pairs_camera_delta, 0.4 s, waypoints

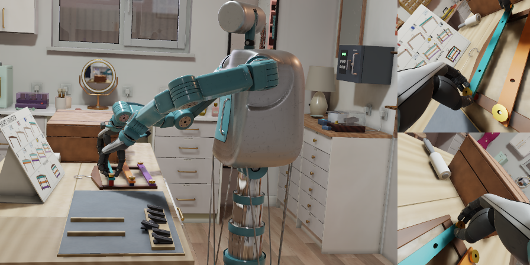R -395 95 2304, -5 99 15, -61 -15 78, 20, tips 15 30 124, 23 64 125, 7 66 125. L -315 147 2001, -5 99 14, 96 8 -26, 19, tips 15 -31 124, 24 -64 125, 6 -66 125. Base. Camera 530, 5 -99 -15

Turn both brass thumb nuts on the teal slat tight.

R: position x=+0 y=+0 z=+2 rotation rx=+2.8 ry=-50.2 rz=-7.9 grip=+12 thumb thumb_x=-1 thumb_y=-7 thumb_z=+0 index index_x=+0 index_y=+7 index_z=+0 middle middle_x=+0 middle_y=+5 middle_z=+0 | L: position x=-4 y=-4 z=-1 rotation rx=+3.0 ry=-50.6 rz=-7.1 grip=+15 thumb thumb_x=+1 thumb_y=+9 thumb_z=+0 index index_x=+0 index_y=-8 index_z=+0 middle middle_x=+0 middle_y=-5 middle_z=+0
